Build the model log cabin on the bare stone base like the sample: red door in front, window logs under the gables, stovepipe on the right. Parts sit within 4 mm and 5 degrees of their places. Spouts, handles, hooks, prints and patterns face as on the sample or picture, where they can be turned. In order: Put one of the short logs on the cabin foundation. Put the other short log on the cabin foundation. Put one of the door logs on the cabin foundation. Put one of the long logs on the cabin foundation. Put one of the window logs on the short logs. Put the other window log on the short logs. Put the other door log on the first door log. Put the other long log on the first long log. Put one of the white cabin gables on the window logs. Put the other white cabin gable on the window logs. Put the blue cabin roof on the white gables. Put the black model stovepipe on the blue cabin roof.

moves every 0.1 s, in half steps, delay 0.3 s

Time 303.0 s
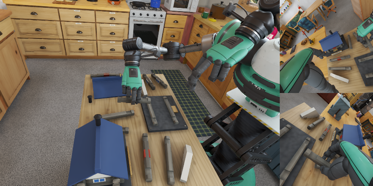C537 R510612385499600499514500401014t515531624i523560625m506560625r490541558l478541552e551592472 L553563353501600500591499542096t515512623i524395624m506394625r490460566l479461560e602547289

R587516471500496498500r499502499
R570524476
R547530484500496500500
R527528490
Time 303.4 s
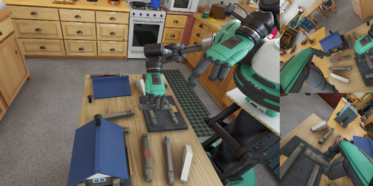C537 R533614378500600500517500401014t515531624i523560625m506560625r490543556l478541551e555594474 L553563353501600500591500542096t515512623i524395624m506394625r490460566l479461560e602547289

R512518497
R504506500498500498500
hold
hold
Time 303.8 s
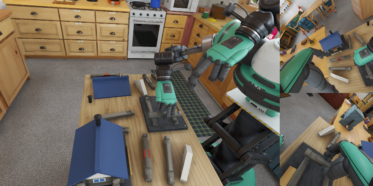C537 R538619376500600500518500402014t515531624i523560625m506560625r489543556l478542551e557597474 L553563353501600500591500542096t515512623i524395624m506394625r490460566l479461560e602547289

R500506500498498498500
R502514500498494498500
R502520500
R502520500
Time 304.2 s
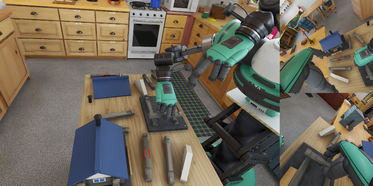C537 R538620376501600499519499402014t515531624i523560625m506560625r489543556l478542551e557597475 L553563353500600500591500542096t515512623i524395624m506394625r490460566l479461560e602547289

R500516500
R500510500
R500506500
hold
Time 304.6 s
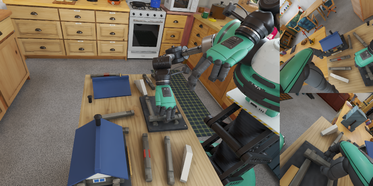C537 R538624376501600498521498402014t515531624i523560625m506560625r489543556l478542551e558598475 L553563353501600500591500542096t515512623i524395624m506394625r490460566l479461560e602547289

hold
Rt500510497i500494498m500495498
R500502500t500503499i500498499m500498499
Rt500499500i500501500m500501500
R500500500500500498500t500499500i499502500m500502500
R500498500t500499500i500502500m500502500
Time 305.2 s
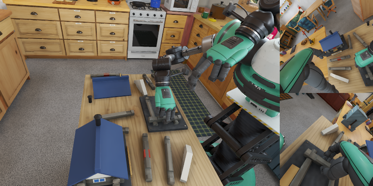C537 R538625376501600498521498402015t515530624i524560625m506560625r489543556l478542551e558598475 L553563353501600500591500542096t515512623i524395624m506394625r490460566l479461560e602547289

R500492500t500498500i500503500m500503500
R502480500t500496500i500505500m500506500r500499501l500499501
R500468500i500505500l500499504
R490454497498502502500t500498500r500498506l500499503
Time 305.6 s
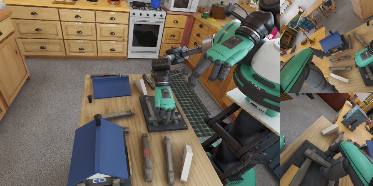C537 R538624376502600498521498402020t515528624i523564625m506563625r489543556l478542551e558598475 L553563353501600500591500542096t515512623i524395624m506394625r490460566l479461560e602547289

R474444494r500499504l501498504
R451444488496506504500i500501500r501497504l501498503
R429450482492508505500r500499505l501499503
R414458477489510507500
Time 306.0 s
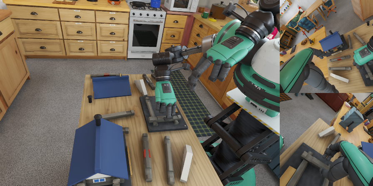C537 R534614375501600497520497402027t515525624i523568625m506568625r490541561l478539556e555596473 L553563353500600500591500542096t515512623i524395624m506394625r490460566l479461560e602547289

R408464476489510509500l501500502
R406470476491510509500r500500502
R404472476491512509500r500500501l500500501
R404472474489512511500
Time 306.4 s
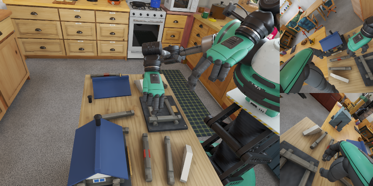C537 R516605370496599490513491401028t515525624i523568625m506568625r490540565l479539558e550594465 L553563353500600500591500542096t515512623i524395624m506394625r490460566l479461560e602547289

R404472476489512511500
R406480476491512511500
R408494476491512511500
R431530482493508507500
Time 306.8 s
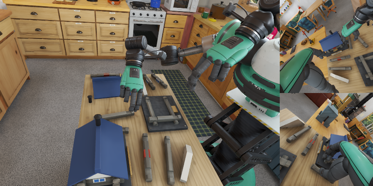C537 R495600365489598484506485401028t515525624i523568625m506568625r490540566l478539559e545592456 L553563353500600500591500542096t515512623i524395624m506394625r490460566l479461560e602547289

R461566491496504506500
R484580497
R496574500
R500560500e511518509
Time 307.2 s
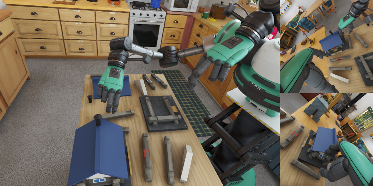C537 R483608361484597481502481402028t515525624i523568625m506568625r490540566l478539559e543592449 L553563353501600500591500542096t515512623i524395624m506394625r490460566l479461560e602547289

R502546500
R500524502
hold
hold
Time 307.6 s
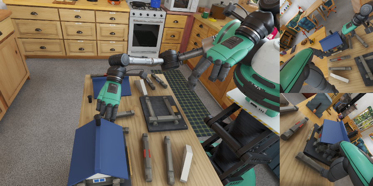C537 R483620361483597481502481402028t515525624i523568625m506568625r490540566l478539559e546596450 L553563353501600500591500542096t515512623i524395624m506394625r490460566l479461560e602547289

hold
R502508498500502500500
R504520498
R502528498
R500530500
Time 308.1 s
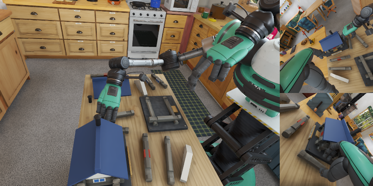C537 R482620361483597481501480402028t515525624i523568625m506568625r490540566l478539559e546596450 L553563353500600500591500542096t515512623i524395624m506394625r490460566l479461560e602547289

R500528500
R502522500
R502512500
hold
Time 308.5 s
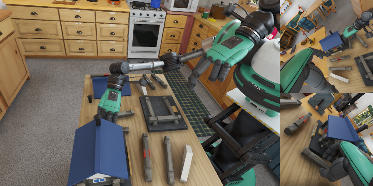C537 R483627361483597481501481402028t515525624i523568625m506568625r490540566l478539559e547599450 L553563353501600500591500542096t515512623i524395624m506394625r490460566l479461560e602547289

hold
Rt500501500i500499500m500498500
Rt500504500i500496500m500496500
hold
Ri500496500m500496500
Rt500503500i500496500m500496500
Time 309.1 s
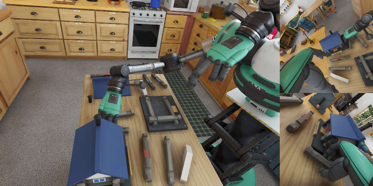C537 R483628361483597481501481402025t515526624i523567625m506566625r490540566l478539559e548599450 L553563353501600500591500542096t515512623i524395624m506394625r490460566l479461560e602547289

Rt500503500i500496500m500496500
Ri500496500m500495500
Rt500498500i500498500m500501500
Rt500505499m500498499
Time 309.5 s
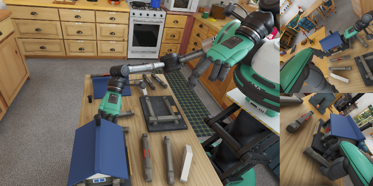C537 R483628361483597481501481402018t515529624i523563625m506562625r490540566l478539559e548599450 L553563353501600500591500542096t515512623i524395624m506394625r490460566l479461560e602547289

Rt501511497i499497499m500496498r500500497l501501498
R500498500t501515496i499495498m500493497
R500486500r500500497l501501497
R500470500t501513496i499493498m500493497r500500497
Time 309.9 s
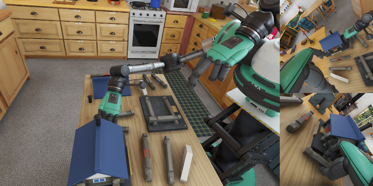C537 R483628361483597481501481402017t515529624i524561625m506562625r490540566l478539559e548599450 L553563353501600500591500542096t515512623i524395624m506394625r490460566l479461560e602547289

R500452500l501500498
R500438500r500500497l500500498
R500420500l500500498
R504408502r500501497l500500498
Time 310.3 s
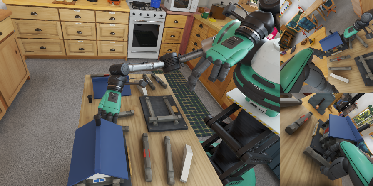C537 R483623361483597481501481402014t515531624i523561625m506561625r490540562l479540556e547598451 L553563353501600500591500542096t515512623i524395624m506394625r490460566l479461560e602547289

R515410513500498500500
R530424529500496500500r500501498l500501498
R552460548500494500500
R569492564500494498500
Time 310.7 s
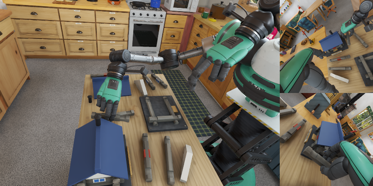C537 R484605362483597481501481402014t515531624i523561625m506561625r490540559l479540553e544592451 L553563353501600500591500542096t515512623i524395624m506394625r490460566l479461560e602547289

R576516573500492498500r500501499l500501499e544512594
R576522573500492498500e550504598
R578526573500492498500
R576528573500492498500r500501499
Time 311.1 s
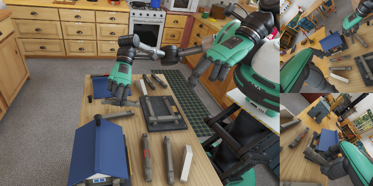C537 R497601374483596480506480402014t515531624i523561625m506561625r490541557l478541552e549593466 L553563353501600500591499542096t515512623i524395624m506394625r490460566l479461560e602547289

R576526573500492498500
R576528573500492498500
R571528564500492498500e572456580
R566528556500490498500e572494550
